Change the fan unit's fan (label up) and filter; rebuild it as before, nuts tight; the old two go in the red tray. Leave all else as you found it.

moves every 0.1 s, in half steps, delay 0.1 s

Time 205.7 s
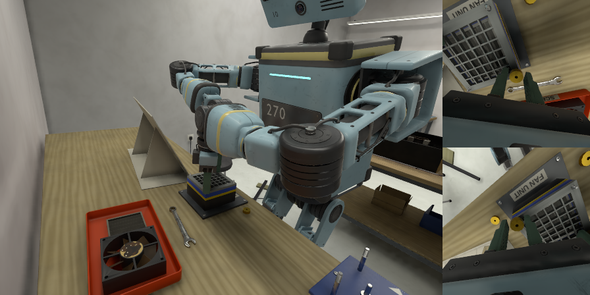C520 R501588433500600499532500405030e459510494 L495588397500600501512501401030e539532333

R500500500498398499500 L502500501500398500500
R500500500498398499500 L500500500498396499500
R500500500500398500500e500476490 L500500500498398499500
R500500500500396500500 L500500500500398500500
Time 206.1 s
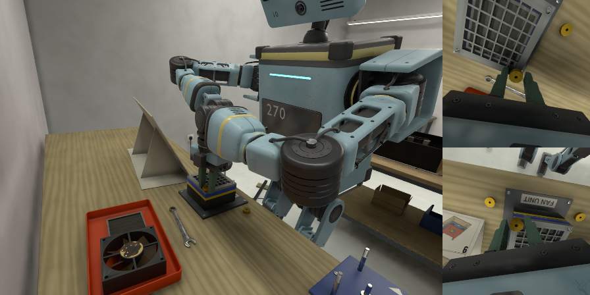C520 R501588433500600499589500455030e459506492 L495588397500600500579500438030e540537334

R500498500500396500500 L500500500500396500500
R500500500498406499488 L500500500500406500488
R500500500498474499500 L500500500500476500500
R500500500500556500500e499506502 L500500500500556500500
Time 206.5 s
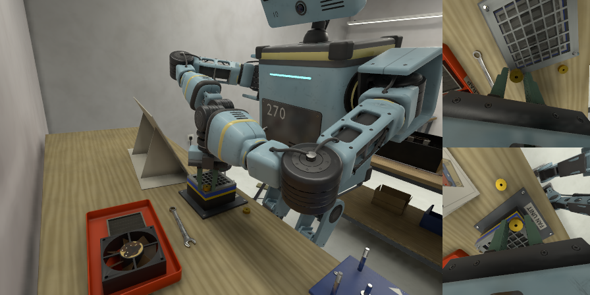C520 R501587433500600499595500531024e459502491 L495588397500600501599500510024e541542336

R502500501502596501500 L499500502500594500500
R500500500502604501500 L500500500500602500500
R500500500500602500492 L500500500500604500493
R500500500500604500500 L500500500500604500504
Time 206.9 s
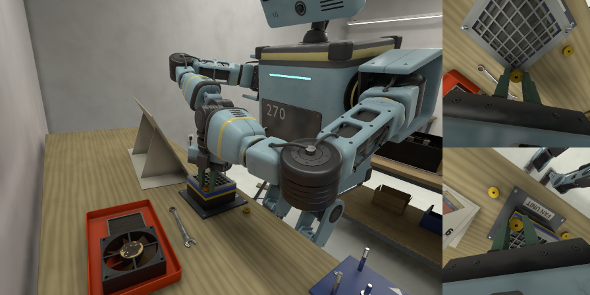C520 R501587433500600500596500473024e459505491 L495588397500600501589500454023e540539334

R500500500500604500500 L500500500500604500500
R500500500500602500500e500514507 L500500500500604500500
R499500502500602500500 L500500500502602501500
R499500502500604500500 L500500500502602501500
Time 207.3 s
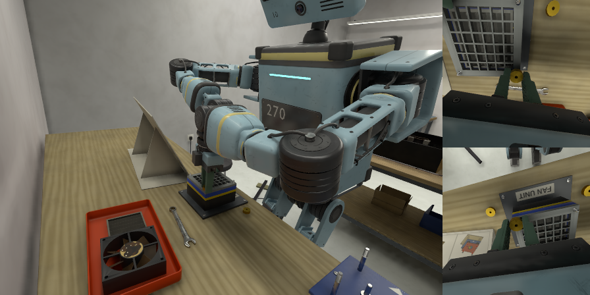C520 R501588433500600499550499413023e458509493 L496588397500600500530500405022e539534333

R499500502500604500500 L500500500500604500500
R499500502500604500500 L500500500500604500500e495474496
R499500502503604500500 L498500499500602500500
R499500502503604500500e501514506 L498500499500602500500
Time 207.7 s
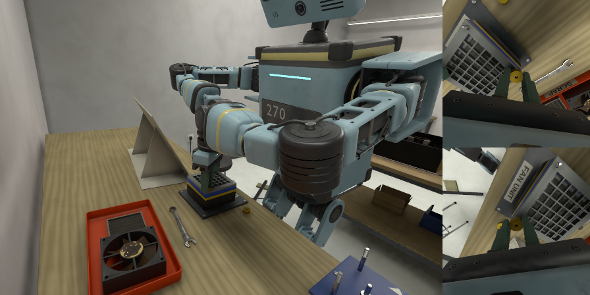C520 R501588433500600499474499403023e459514495 L496588397500600500455500411022e538529333

R499500502500602500500 L498500499500604500500
R500500503500602500500 L498500499500604500500
R500500503503604500500 L498500499500602500500
R500500503503604500500e501516506 L498500499500602500500
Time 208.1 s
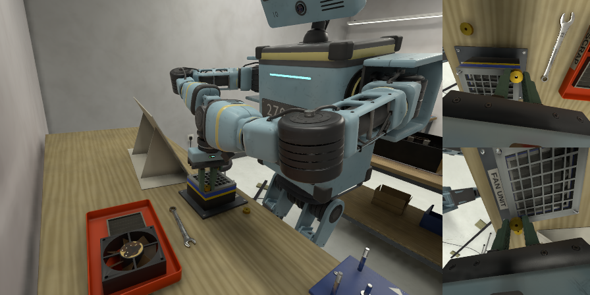C520 R501588433500600499414499449023e459518497 L496588398500600500405500468022e537525332

R500500503501604498500 L498500499500604500500
R500500503501602498500 L498500499500604500500
R500500503501602498500 L498500499500604500500
R500500503501602498500e504518505 L498500499502602501500
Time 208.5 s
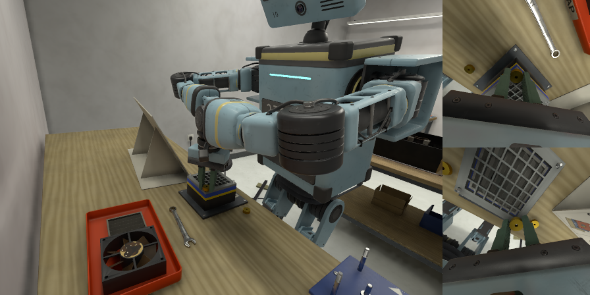C520 R501588433500600499403500524023e460522498 L496588398500600500410500544022e536522332

R502500504501604498500 L498500499502602501500
R502500504501604498500 L498500499500604500500
R502500504501602498500 L498500499499604502500
R502500504501602498500e505516504 L498500499499602502500
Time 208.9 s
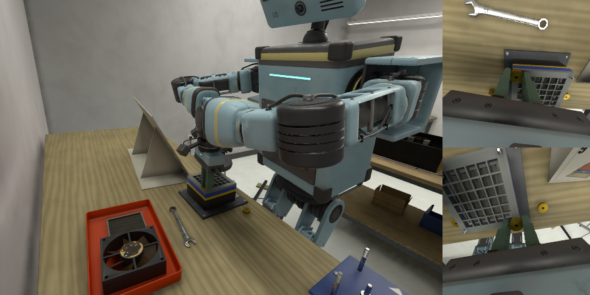C520 R500588433499600499456501590023e461528500 L496588397500600501476499597022e535519332

R502500501501604498500 L498500499500602500500e496482502
R502500501501604498500 L498500499500604500500
R502500501501602498500 L497500500499604502500
R502500501501598498500 L497500500499598502500
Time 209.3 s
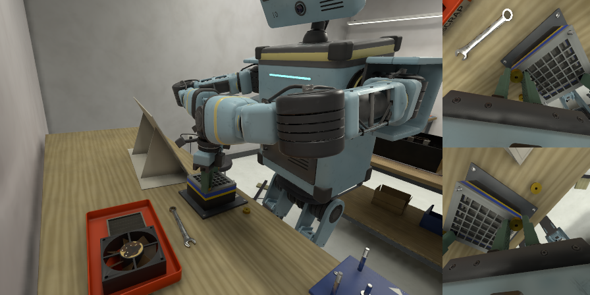C520 R500588433500600499532501595023e462532501 L496588397500600500551499586022e535516333

R502500501501564498500 L497500500500564500500
R502500501501524498500 L497500500500524500500
hold
hold
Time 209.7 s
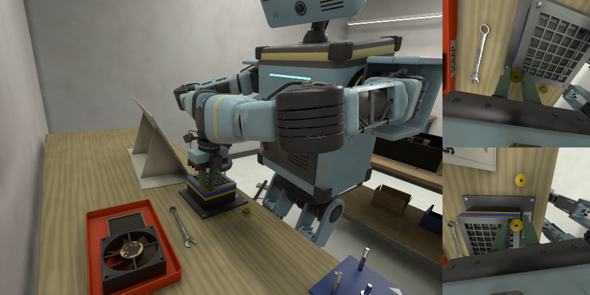C520 R500588433500600499565501576023e463535501 L496588397500600500579500561022e534515333

R502500501501454498510e495484494 L498500499500456500510
R502500501500410500506 L498500499500410500508
R500500500500394500500 L499500502500392500500
R500500500500394500500 L499500502500392500500
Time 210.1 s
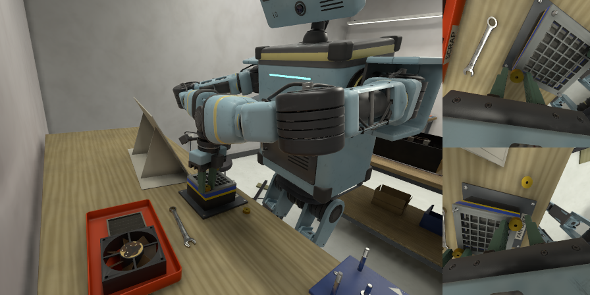C520 R501588433500600499528501596029e462531500 L495588397500600500547500588030e535517333

R500500500500394500500e493474492 L500500500500394500500
R500500500500392500500 L501500498500394500500
R501498498500392500500 L502498501500392500500
R500500500500394500500e495476494 L500500500500392500500
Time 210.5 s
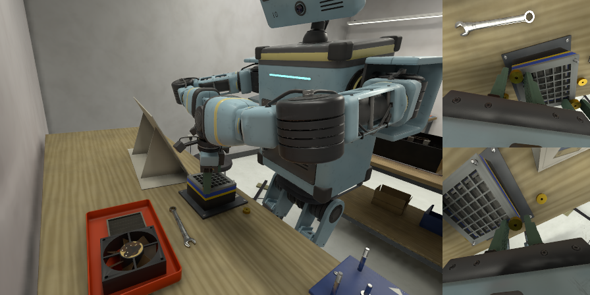C520 R501588433500600499450500587029e461526499 L495588397500600501469499595030e535520332

R500500500500394500500 L500500500500394500500
R498500499500392500500 L500500500500394500500
R500500500500394500500 L500500500500394500500
R499500502500394500500e496476495 L500500500500392500500
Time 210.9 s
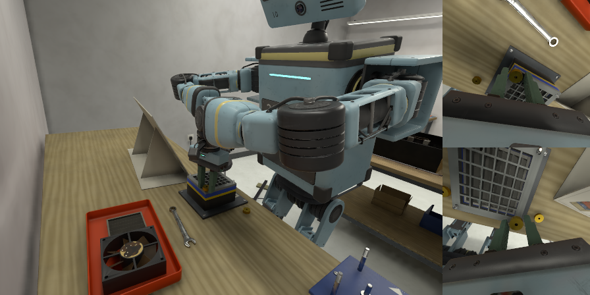C520 R501588433499600499406500534029e460523498 L495588398500600501415500553030e536522332

R500500500498392499500 L500500500500392500500
R500500500500394500500 L500500500500394500500
R500500500500394500500 L500502500500394500500
R500500500500392500500e497474490 L500500500500392500500
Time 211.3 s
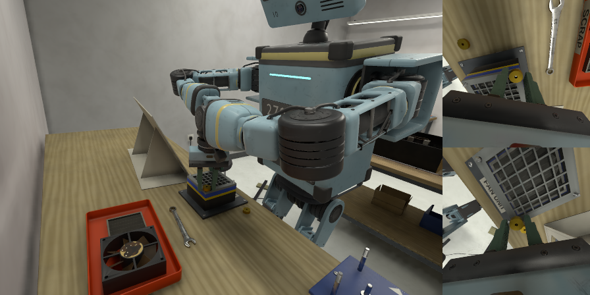C520 R501588433500600499415499447029e459517496 L495588397500600501406500466030e537526332

R500498500500394500500 L500500500500394500500
R500498500500394500500 L500500500500394500500
R500500500500394500500 L500502500500394500500
R500500500500394500500 L500500500500394500500
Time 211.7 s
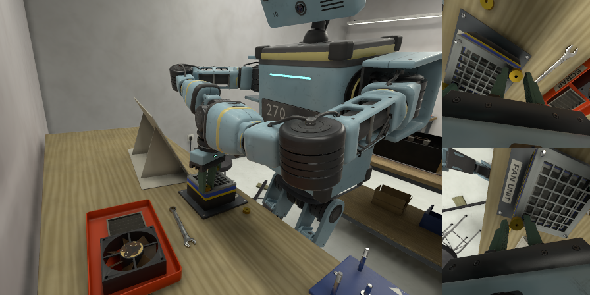C520 R501588433500600499480499402029e459512495 L496588397500600501460501408030e538530333

R500500500498394499500e499476492 L500500500500394500500
R500500500498392499500 L500500500498392499500e502514504
R500500500500392500500 L500500500500394500500
R500500500500408500487 L500498500500408500487
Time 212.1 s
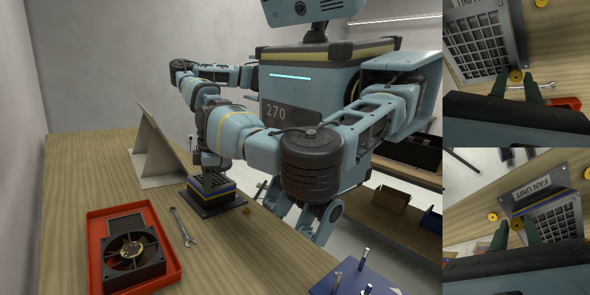C520 R501588433500600499548499412029e458509493 L495588397500600500529500404030e539533333

R500502500500484500500 L502502501500482500500
R500500500500564500500 L500500500500564500500
R500500500500600500500 L500500500500602500500
R499500502500608500500e500516507 L500500500500608500492
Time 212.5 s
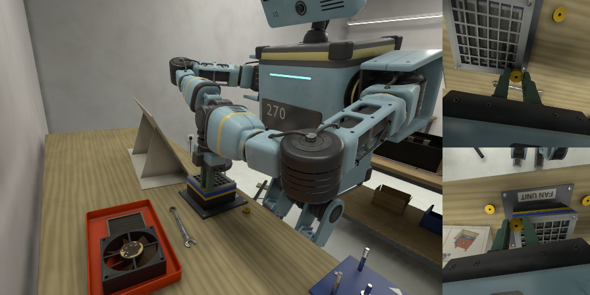C520 R501588433500600499561499420024e459508493 L495588397500600501543501410023e539534333

R499500502502608501500 L500500500500608500500
R499500502502608501490 L500500500500608500500
R499500502500608500500 L500500500500606500500
R499500502501608498500 L500500500500608500500
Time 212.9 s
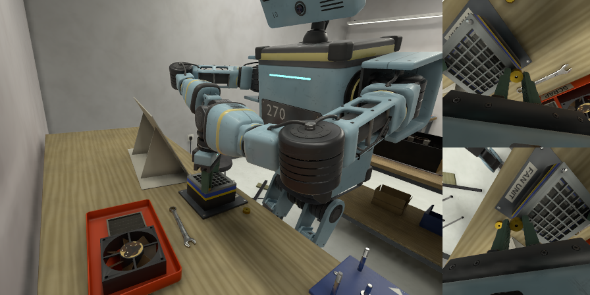C520 R501588433500600499484499401024e458513494 L495588398500600501464501407022e538530332

R498500503503608500500e502516507 L500500500500608500500
R498500503503608500500 L498500499500608500500
R499500504503608500500 L498500499500608500500
R499500504503608500500 L498500499500608500500
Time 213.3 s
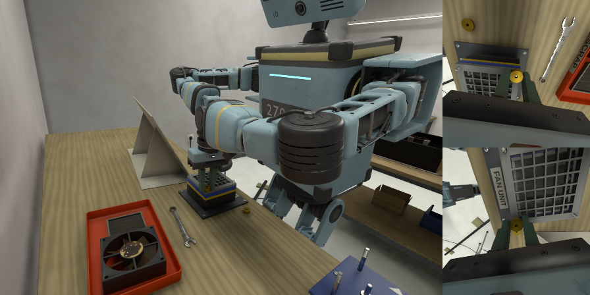C520 R501588433500600499412499452023e459519497 L496588398500600500404500472022e537525332

R499500504503608500500e504518505 L498500499500608500500
R499500504503608500500 L498500499502608501500
R502500504501608498500 L498500499502606501500
R502500504501608498500e502520507 L498500499499608502500e496480499
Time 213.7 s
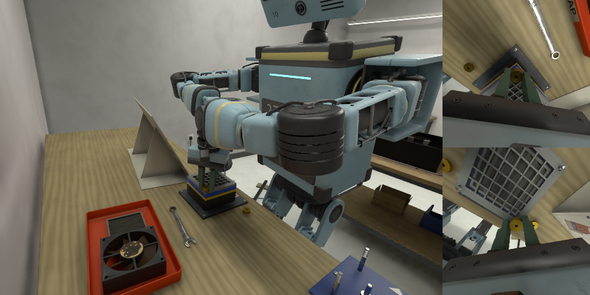C520 R500588433499600499402500521023e460522498 L496588398500600501409500541022e536523332

R502500504501608498500 L498500499499610502500
R502500504501608498500 L498500499499610502500
R502500501501610498500 L498500499500610500500
R499500502500602500500e504516505 L500500500500604500490
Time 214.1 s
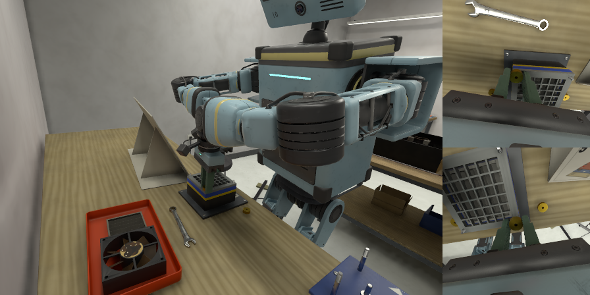C520 R501588433500600499448501585023e461527499 L495588397500600500466500594024e535519332

R497500500500564500500 L500500500500566500490
L500500500500524500490
hold
hold
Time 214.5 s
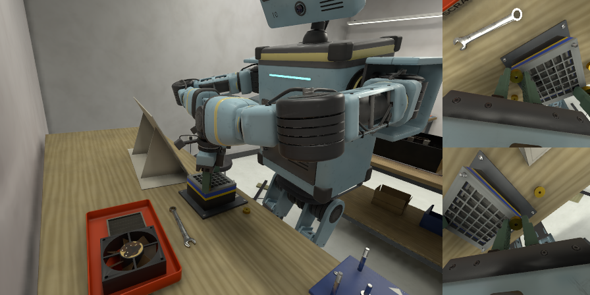C520 R501588433500600499493501600022e461529500 L496588398500600501515499599023e535518332

hold
hold
R499500502502544501500 L500500500500542500500
R499500502502580501500 L500500500500578500500
R499500502500562500500 L500500500500560500500
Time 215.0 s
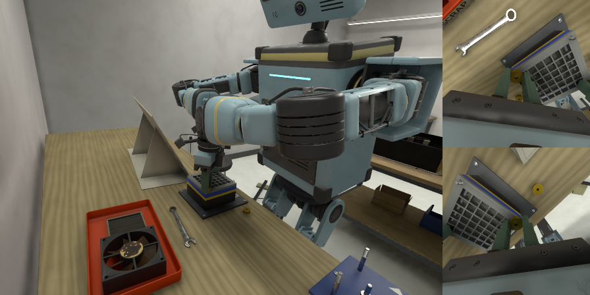C520 R501588433500600499521501598023e462531500 L495588398500600501541499591024e535517332

L500500500499524502500
hold
hold
R499500502503502500513 L500500500498502499513
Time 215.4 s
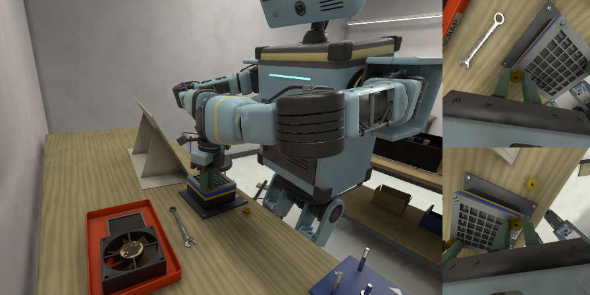C520 R501588433500600499531501595023e462532500 L495588398500600501550500587024e535517332

hold
L500500500500502500500
hold
hold
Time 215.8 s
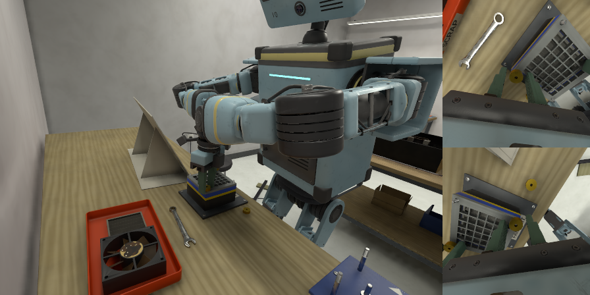C520 R500588433500600500532500595036e462532500 L495588398500600500550500586037e535517333

L500500500
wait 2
R502494501 L500494500
R500486503500496500500 L503486500500496500500
R496476505500480500500 L510476500500480500500
R492472511498462499500 L519474501500462500500
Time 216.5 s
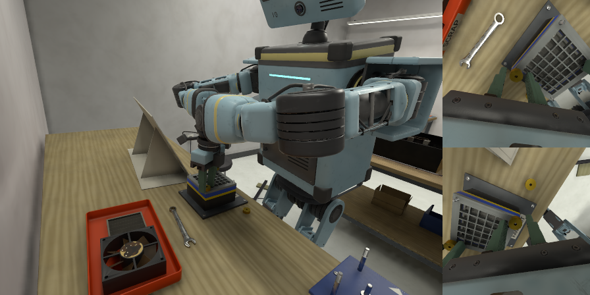C520 R501586433500600500531500595036e462531500 L496587397500600500549500587037e535516332

R488476523498436499500e496466529 L535478503500436500500e509486487
R484486533500416500500e499464539 L549486504500416500500
R481496536500406500500e503470544 L556492504500406500500e517512483
R481504536500404500500e504470545 L559498504500404500500e519528481
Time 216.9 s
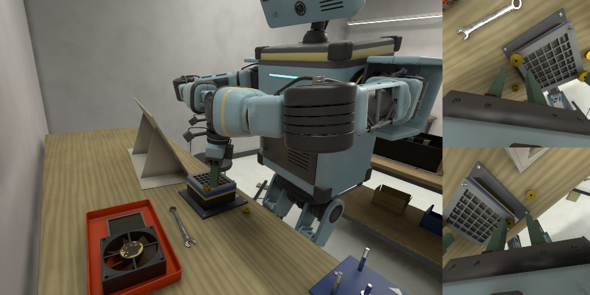C520 R498581438500600500486500599036e461525506 L503582398499600500507500600037e537514329

R485514531500402500500e504476538 L559504504500402500500
R487522525500400500500e506488529 L558504502500400500500
R489532519500398500500e505498521 L555512503501398498500
R493542512500396500500e502506511 L548526503501396498500
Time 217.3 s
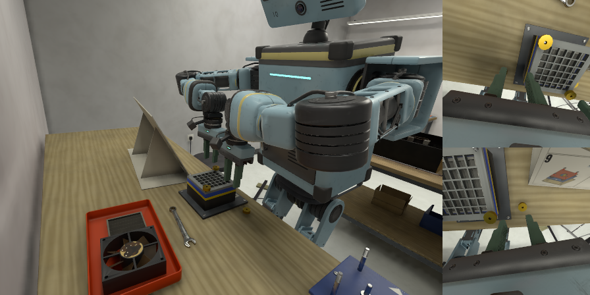C520 R494584445500600500423500564036e462520514 L516582399499600500438499579037e541519326

R497546508499394502500e502508504 L538538503498394499500
R495548506499394502500e502506501 L530550502498390499500
R495544506500404500500e500504500 L524556501500394500500
R498536506500424500500e498504499 L520556500500404500500
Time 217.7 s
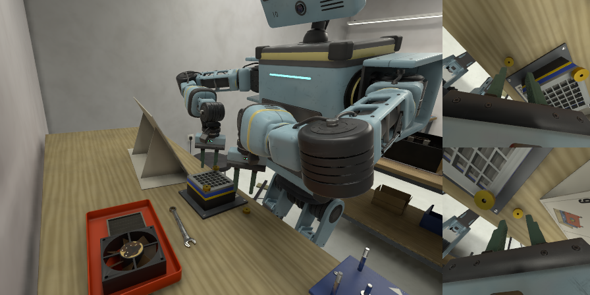C520 R493594447499600499400499490036e463521516 L524590399500600500401500510037e544528325

R498524503500446500500 L516544499500424500500
R499512502500470500500 L512530501500448500500
L504516501500472503500
R502502501500498500500 L502506501500488500500
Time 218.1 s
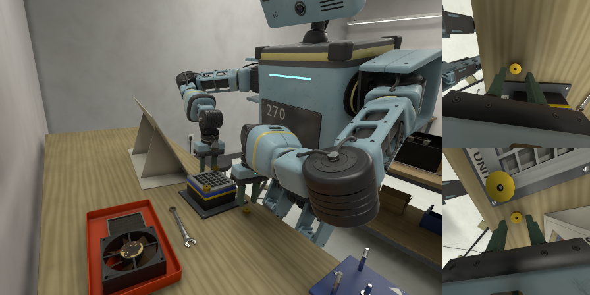C520 R493600448499600499413499450036e463522515 L528599399500600500411501455037e549539325

L500500500500498500500
R500500500 L500500500
hold
R500502500 L500502500
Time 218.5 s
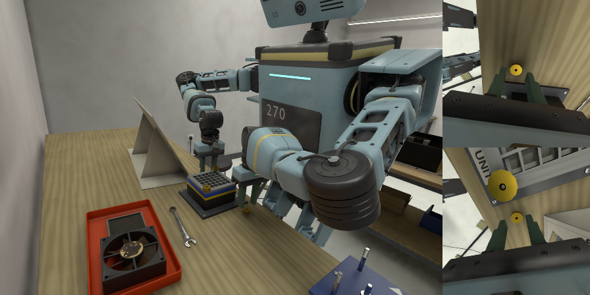C520 R493600448499600499414499449036e463522515 L528600399500600500413500450037e549540325

R499506502 L500506500
R499512502 L500512500
R499520502 L500520500
R498522499 L500524500
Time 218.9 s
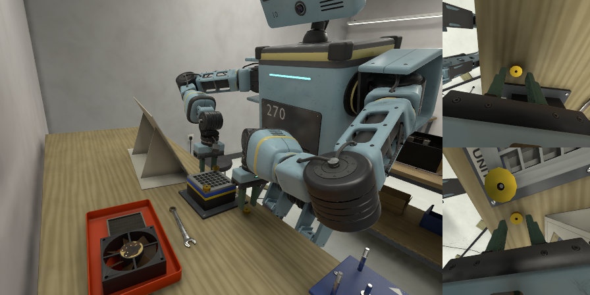C520 R493603448499600499414499449036e463523515 L528603399500600500413500450037e550541325

R498520499 L500520500
R500514500 L500514500
R499508502 L500510500
hold
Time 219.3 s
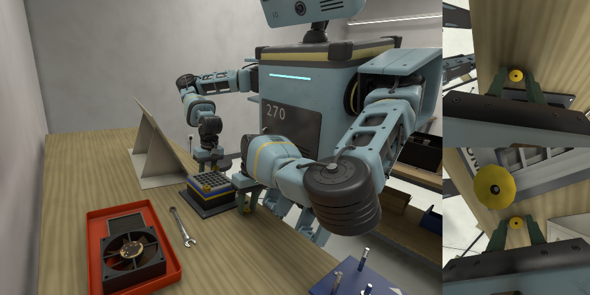C520 R492606448499600499414499449036e463525515 L528606399500600500413500450037e550543326

R500502500
R500500500500500500482 L500500500500498500482
R500500500
L500500500500500500500
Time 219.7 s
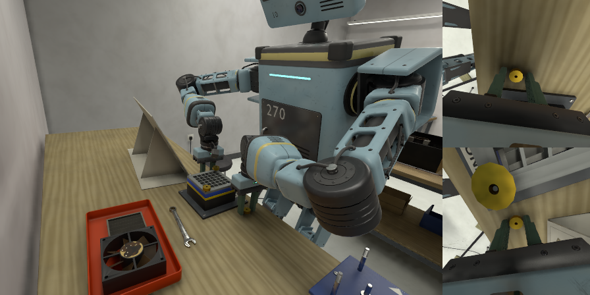C520 R492606448499600499414499449023e463525515 L528606399500600500414500450030e551543326

hold
hold
R500500500500500500494 L500500500500500500494
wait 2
R500494500 L500492500
R500484497500494500500 L499482502500496500500
R496472495500480500500 L496464505500482500500
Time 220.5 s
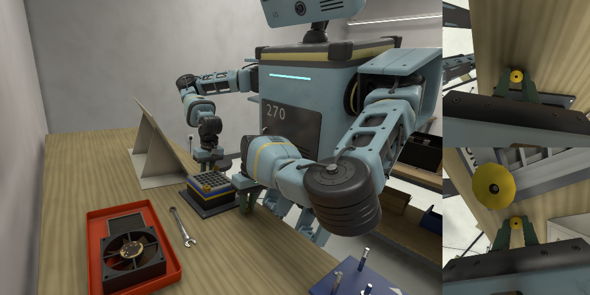C520 R492606448499600499414499449022e463525515 L528606399500600500413500450022e551543326

R496460492500462500500 L497446508500466500500
R493448485500438500500e491454486 L491426513500444500500
R493442480501418498500e488446479 L485418521500428500500
R491438476501406498500e491446479 L476426532498416499500e456478533
